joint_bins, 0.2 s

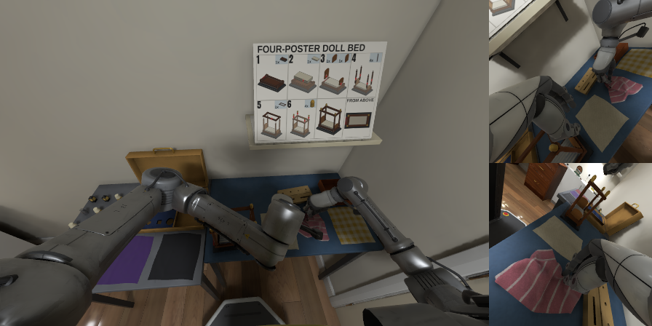R joints 8 40 -10 97 75 -82 -75, 501 -358 52, 8 0 -100, 4 100 1, 0, tips 18 47 133, 25 60 135, 6 56 133, -11 46 60. L joints 64 10 -91 124 23 -103 103, 398 -154 233, 0 0 -100, -95 31 0, 32, tips 15 -26 134, 26 -75 135, 7 -75 136, -11 -43 72. Torso joints 863. Base. Head -4 45. Camera 136 -9 784, 70 -5 -71, -7 -100 0

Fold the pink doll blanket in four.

130 127 125 121 129 127 127 0 128 128 128 128 128 128 128 128 128 128 128 128 128 128 128 128 128 128 128 80 128 128 128 128 128 128 128 128 128 128 128 128 128 128 128 128 128 128
